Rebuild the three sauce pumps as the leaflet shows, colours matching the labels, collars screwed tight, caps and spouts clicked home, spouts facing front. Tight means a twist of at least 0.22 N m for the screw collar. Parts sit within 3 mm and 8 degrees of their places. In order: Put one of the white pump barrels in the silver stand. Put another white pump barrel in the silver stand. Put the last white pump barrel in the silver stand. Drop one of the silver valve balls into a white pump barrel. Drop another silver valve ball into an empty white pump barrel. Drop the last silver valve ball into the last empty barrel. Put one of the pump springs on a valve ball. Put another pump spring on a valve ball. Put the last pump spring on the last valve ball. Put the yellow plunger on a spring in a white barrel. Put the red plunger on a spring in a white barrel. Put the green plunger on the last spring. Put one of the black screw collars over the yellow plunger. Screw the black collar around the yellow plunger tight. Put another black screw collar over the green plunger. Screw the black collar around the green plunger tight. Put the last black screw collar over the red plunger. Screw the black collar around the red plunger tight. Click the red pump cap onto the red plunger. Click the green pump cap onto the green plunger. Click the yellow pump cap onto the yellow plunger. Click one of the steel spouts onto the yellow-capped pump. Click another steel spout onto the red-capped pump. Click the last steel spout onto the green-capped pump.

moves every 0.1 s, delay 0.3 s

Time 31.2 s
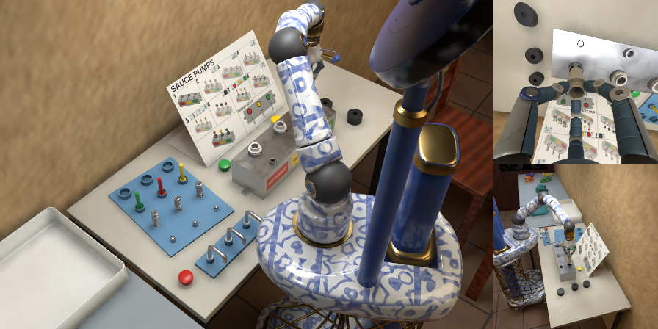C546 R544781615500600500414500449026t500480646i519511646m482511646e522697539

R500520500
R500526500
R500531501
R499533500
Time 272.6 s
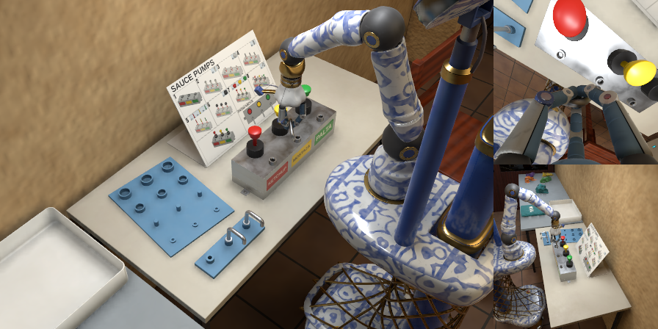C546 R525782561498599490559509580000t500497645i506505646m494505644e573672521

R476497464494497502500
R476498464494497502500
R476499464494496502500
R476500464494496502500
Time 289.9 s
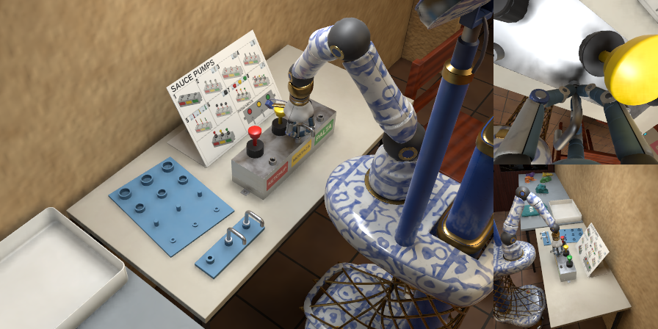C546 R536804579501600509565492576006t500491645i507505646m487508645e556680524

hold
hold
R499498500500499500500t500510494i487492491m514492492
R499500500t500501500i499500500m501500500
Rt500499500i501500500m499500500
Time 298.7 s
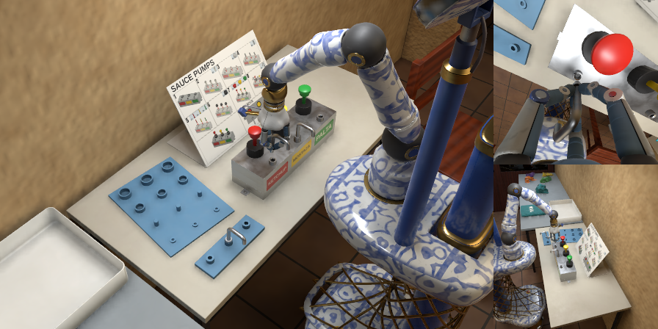C546 R516793554500600499565501576006t500491646i511506645m491505646e561677513

hold
hold
hold
R500509499500498498500
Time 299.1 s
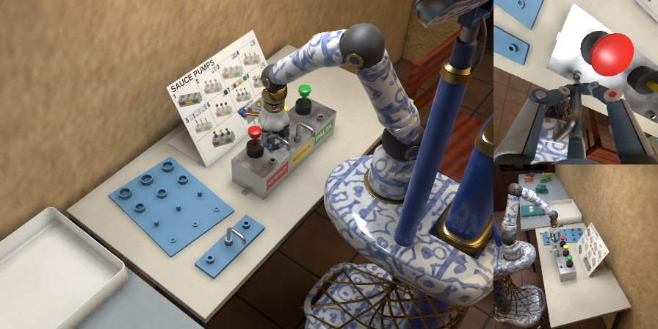C546 R516793554500600499565500576006t500491646i511506645m491505646e561677512

R500518499501496496500
R500520499501496496500
R501516499500498498500
R501513500
R500512500
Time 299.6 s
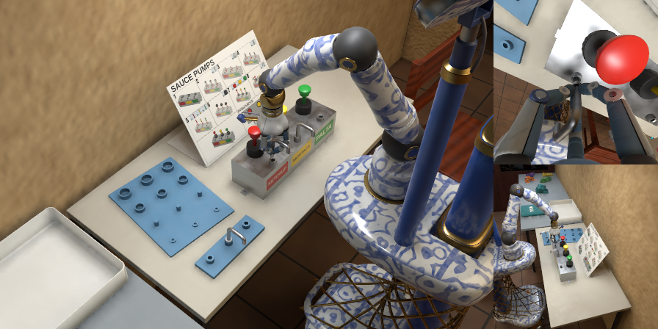C546 R516799553504600501562497579006t500491646i511506645m491505646e556680512

R500513500e490507499
R500512500
R500513500t500513493m521490486
R499517500t500516491i480488487m522488485
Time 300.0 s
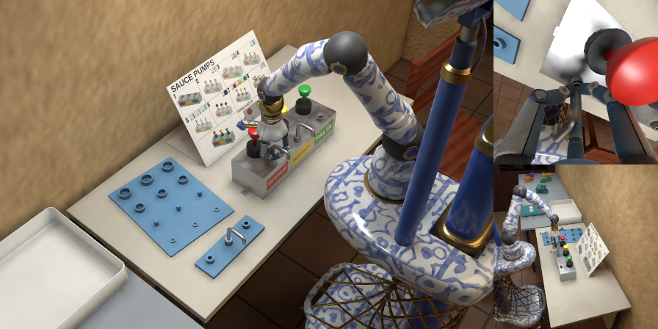C546 R516804553505600500561497579006t500491645i511507645m491505646e552682512

Rt500518489i477487485m524487483
R498501501500500500500t500519489i477487485m525487483
hold
Rt500518489i477486484m525486482
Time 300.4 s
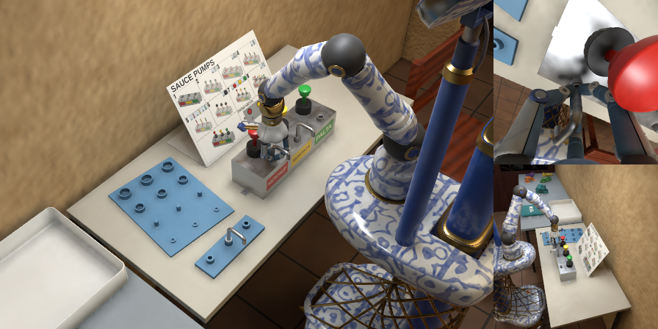C546 R516805553504600501561497579005t500491645i511506644m491505644e551683512

hold
hold
hold
R499501501
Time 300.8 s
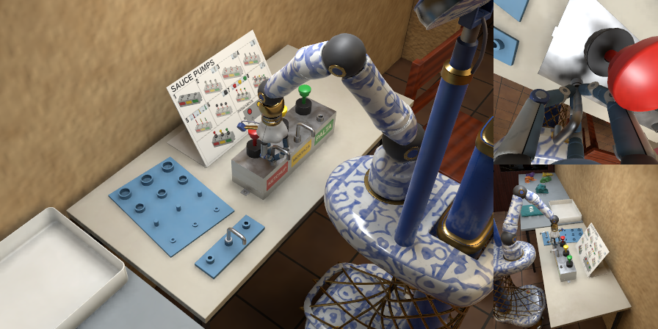C546 R516804553504600501561497579005t500492645i511507645m490505645e552683512

R500500500
R500499500
hold
R500500500t500516490i479488486m523488484
Rt500517490i477487485m524487483
R500498500t500512493i483490490m519491489
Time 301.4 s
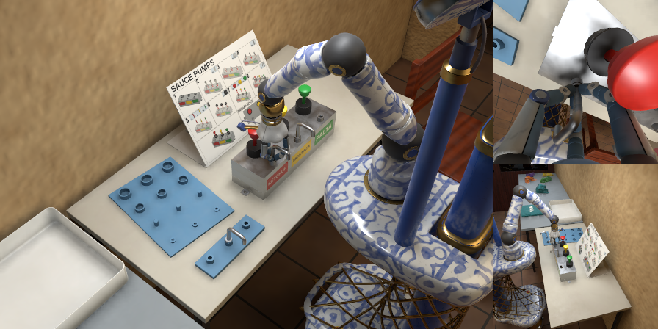C546 R516804553504600501561497579005t500491645i511507645m491505645e552682512

R500496500
R500496500t500514492i481489488m520490487
Rt500516490i478488485m522488484
Rt500518489i476487483m524487482
Rt500519488i475486482m525486480
Rt500514492i481489487m520489486
R500498500t500505497i493496496m507496496
R500499500500499500500t500499500i501500500m500501500
Rt500499500i501501500m499501500
Rt500498500i501501500m499501500
R500499500t500498500i502501500m498501500
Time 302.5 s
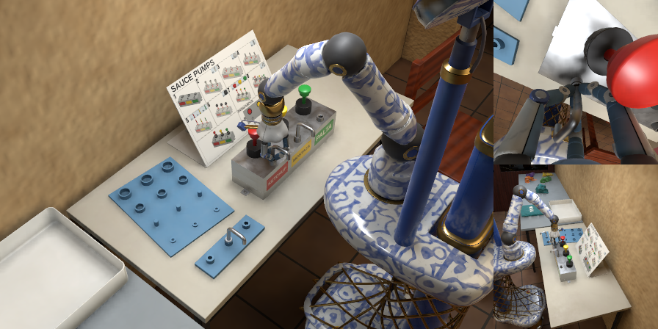C546 R516804553504600501561497579007t500490646i512507646m490505646e552682512

R500498500t500493500i505503500m495503500
R500495500t500488500i510506500m490506499
R501491501500501500500t500483500i514508500m486509500
R502482503500503502500t500485500i512507500m487508500
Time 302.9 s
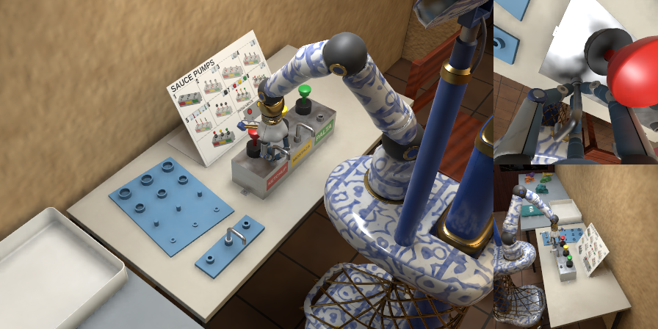C546 R516803553504600501561497579014t500486646i515508646m487507647e553682512

R504471505500505504500i507504501
R502462502
R498459495
R487468478
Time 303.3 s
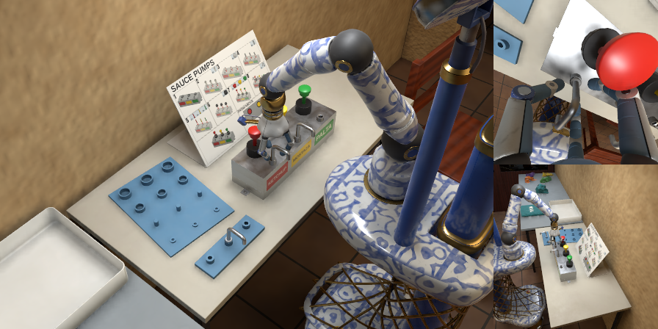C546 R517796554501600500564499577047t500469646i528516646m473515646e559678512

R479482463
R473494453
R472501450
R472506450e486508476
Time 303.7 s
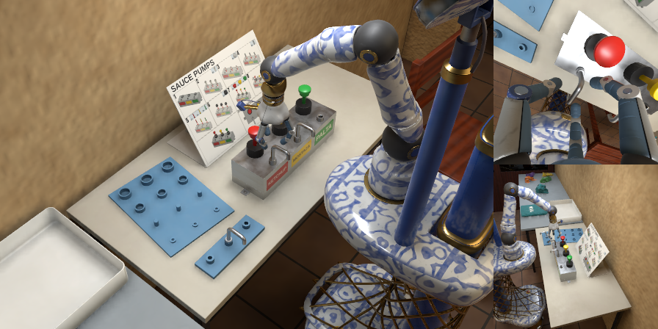C546 R512783546500600500565500576050t500467646i529517647m472516646e569674510

R472510451
R472514451499501501500
R473516452
R474519454
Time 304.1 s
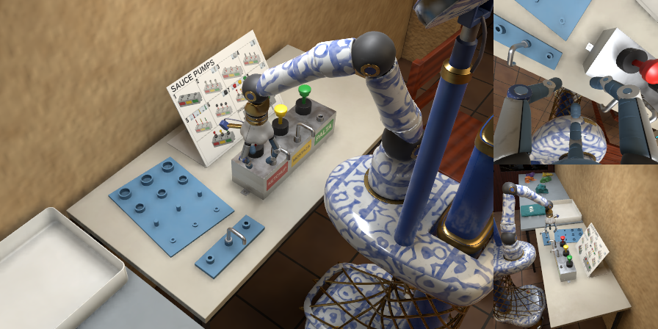C546 R501785526501600501565499576050t500467646i529517647m472516646e563677500

R474523456
R476530459
R480534465
R487532477
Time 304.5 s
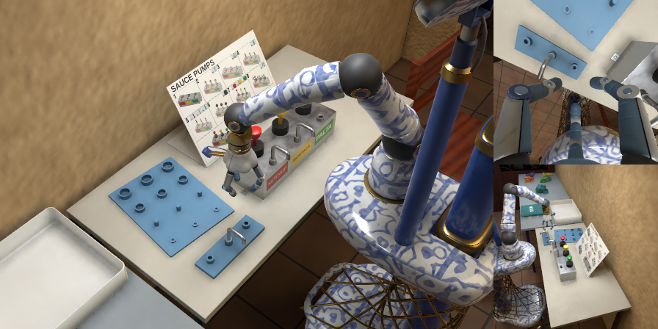C546 R490793506501600501565499576050t500467646i529517647m472516646e555685490

R493526488
R497514497
hold
hold
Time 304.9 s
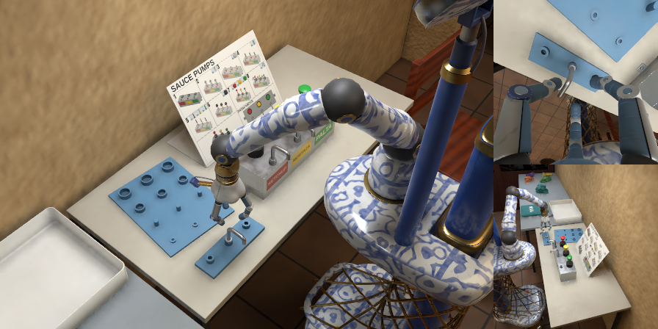C546 R484806495501600501565499576050t500467646i529517647m472516646e548694484

hold
R500500500
hold
hold
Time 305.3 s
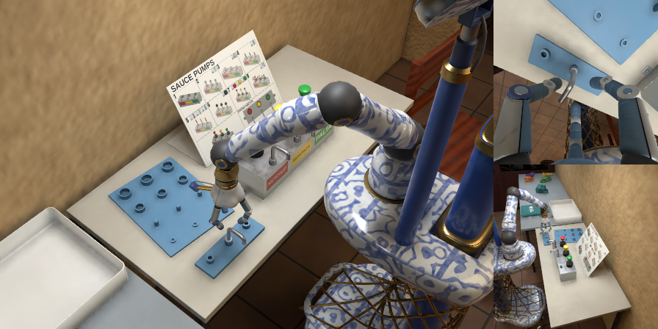C546 R484807495500600500565500576050t500467646i529517647m472516646e547694484

R501505500t500504500i495497499m504498500
R502512500
R502519500m504498500
R501523500t500504500i496498500m504498500
R499525500t500504500m504498500
R499524499i497498500m504498500
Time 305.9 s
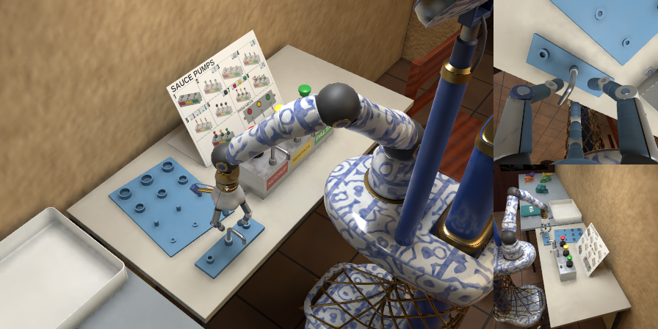C546 R484812495500600500565500576042t500471646i525514646m475514646e545696483

R498521498t500504500i496498500m504498500
R498518497t500504500i496498500m504498500
R498514498i496498500m504498500
R499509499t500504500i496498500m504498500
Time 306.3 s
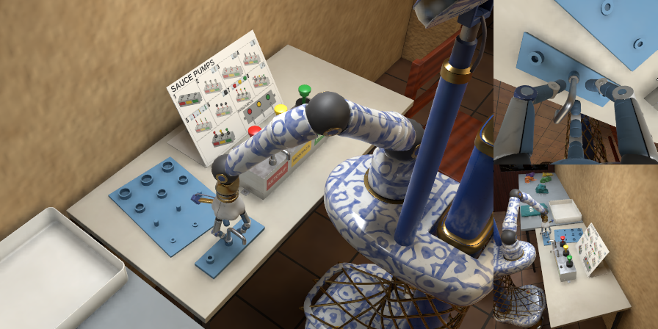C546 R484822495500600500565500576033t500475646i521512646m479512646e541701482

R500505499t500504500i496498500m504498500
Ri496498500m504498500
Rt500504500i496498500m504497500
Rt500504500i496498500m504497500
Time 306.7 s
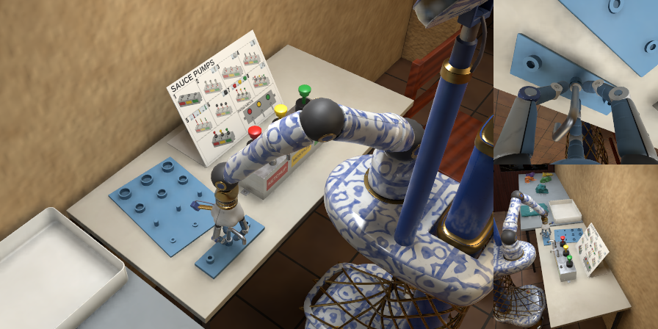C546 R483826494500600500565500576023t500480646i517510646m484510646e539704482

Ri496498500m504497500
Rt500504500i496497500m504498500
Rt500504500i496497500m504498500
Ri500499500m502499500
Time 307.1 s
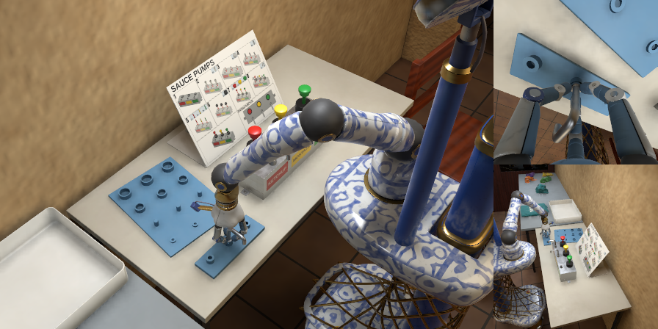C546 R483826494500600500565500576013t500485646i512508646m488507647e539704482

Rt500500499i497498498m503499498
Rt500503498i493496496m507496496
Rt500504498i492495496
R500499501498500499500i492496496
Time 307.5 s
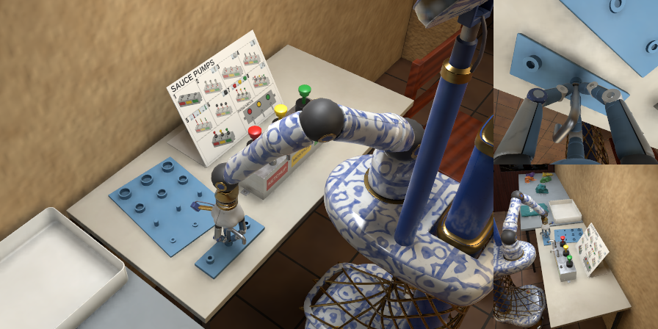C546 R483826494500600500565500576010t500487647i512507647m490506647e539704482

R500499501497500498500
R500498501
R500496501t500504498e502500498
R500491500
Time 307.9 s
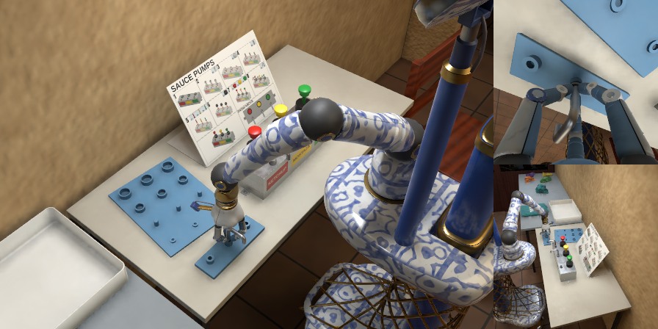C546 R483826494501600498565501576008t500487646i511506647m490505646e538704483

R500489500
R500488501
R500489501
R500492500
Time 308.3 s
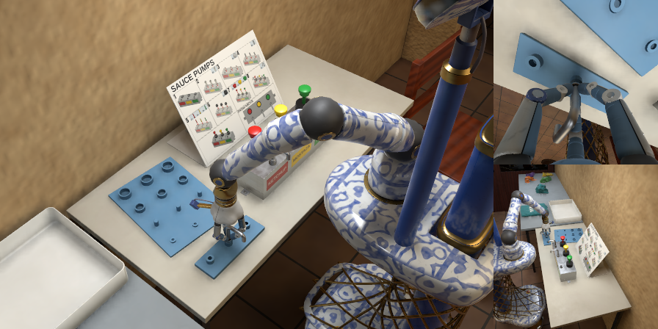C546 R483823494502600498565501576008t500487646i511506647m490505646e539703483

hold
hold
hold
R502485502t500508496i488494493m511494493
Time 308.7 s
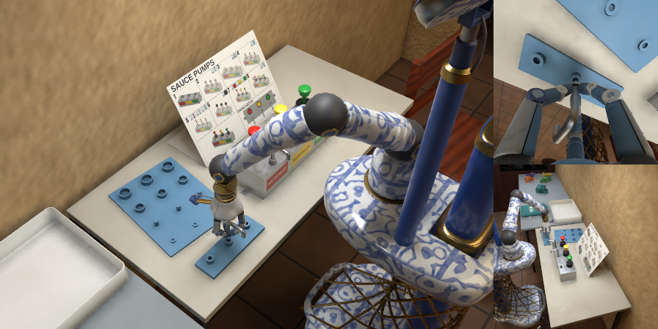C546 R483820494502600498565501576008t500487646i511506647m490505646e541701483

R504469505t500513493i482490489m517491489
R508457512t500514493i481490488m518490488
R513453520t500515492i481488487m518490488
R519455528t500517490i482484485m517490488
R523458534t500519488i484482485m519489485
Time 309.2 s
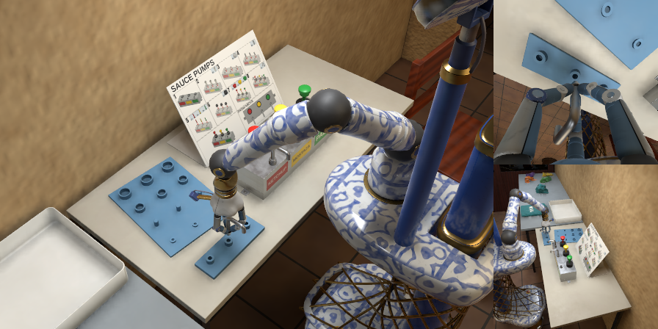C546 R484812496501600497565501576006t500487646i509507646m492504645e546695485

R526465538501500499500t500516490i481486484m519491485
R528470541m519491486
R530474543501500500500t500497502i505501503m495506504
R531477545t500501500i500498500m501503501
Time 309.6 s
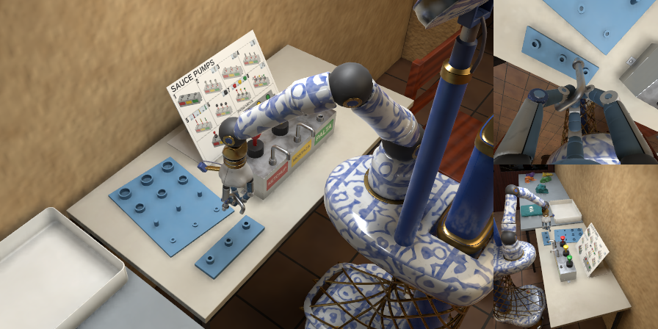C546 R492794508501600497565502576000t500491644i504504644m496500642e557683494

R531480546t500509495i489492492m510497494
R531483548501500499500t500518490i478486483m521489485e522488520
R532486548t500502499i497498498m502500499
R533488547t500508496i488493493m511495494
